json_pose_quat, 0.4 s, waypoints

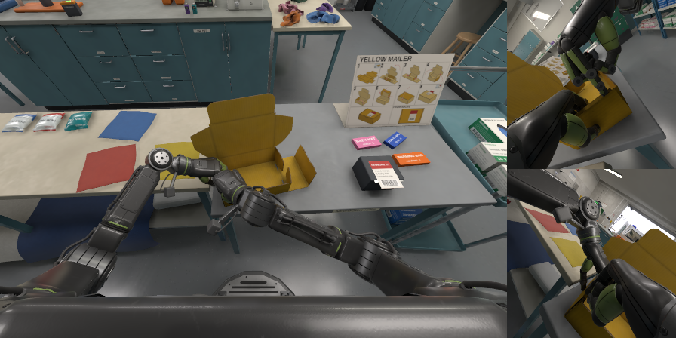R 395 103 892, 28 23 -93, 76 54 36, 0, tips 21 44 80, 17 48 125, 6 44 74, -10 41 66, -22 38 60. L 457 119 839, 7 -28 -96, -20 94 -29, 9, tips 16 -36 123, 22 -61 125, 4 -60 125, -12 -61 121, -27 -61 109. Base. Head 0 54. Camera 94 1 1430, 59 0 -81, 0 -100 0
{"right": {"position": [0.395, 0.103, 0.892], "rotation": [0.073, 0.449, 0.874, 0.169], "gripper": 0.000, "thumb": [0.021, 0.044, 0.080], "index": [0.017, 0.048, 0.125], "middle": [0.006, 0.044, 0.074], "ring": [-0.010, 0.041, 0.066], "little": [-0.022, 0.038, 0.060]}, "left": {"position": [0.457, 0.119, 0.839], "rotation": [0.018, -0.103, 0.984, -0.144], "gripper": 0.009, "thumb": [0.016, -0.036, 0.123], "index": [0.022, -0.061, 0.125], "middle": [0.004, -0.060, 0.125], "ring": [-0.012, -0.061, 0.121], "little": [-0.027, -0.061, 0.109]}, "base": [0.000, 0.000, 0.000], "head": [-0.001, 0.944]}

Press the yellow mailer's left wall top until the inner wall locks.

{"right": {"position": [0.395, 0.102, 0.879], "rotation": [0.072, 0.450, 0.875, 0.165], "middle": [0.006, 0.043, 0.075]}, "left": {"position": [0.456, 0.120, 0.834], "rotation": [0.015, -0.103, 0.985, -0.136], "gripper": 0.000, "thumb": [0.021, -0.070, 0.106], "index": [0.019, -0.039, 0.115], "middle": [0.005, -0.047, 0.119], "ring": [-0.012, -0.056, 0.119], "little": [-0.026, -0.058, 0.109]}, "base": [0.000, 0.000, 0.001], "head": [-0.012, 0.940]}
